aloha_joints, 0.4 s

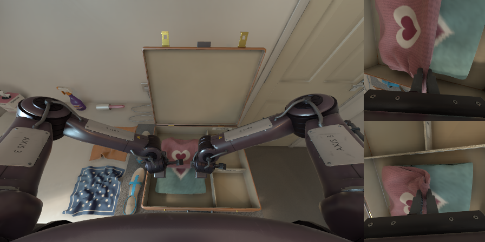R joints 81 22 -126 108 -51 -38 81, 387 -83 158, 31 0 -95, -95 1 -31, 7. L joints 80 26 -125 109 -49 -39 76, 389 94 158, 31 -1 -95, -95 1 -31, 8. Torso joints 930. Base. Head 0 52. Camera 132 0 855, 62 0 -79, 0 -100 0
[1.394, 0.450, -2.190, 1.902, -0.862, -0.680, 1.331, 0.07, 1.409, 0.387, -2.204, 1.886, -0.885, -0.664, 1.421, 0.07, 0.930, 0.000, 0.000, 0.000, 0.001, 0.902]

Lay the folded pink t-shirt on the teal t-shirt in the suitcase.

[1.337, 0.440, -2.216, 1.899, -0.824, -0.729, 1.326, 0.06, 1.351, 0.372, -2.227, 1.881, -0.859, -0.710, 1.426, 0.04, 0.930, 0.000, 0.000, 0.000, 0.003, 0.902]
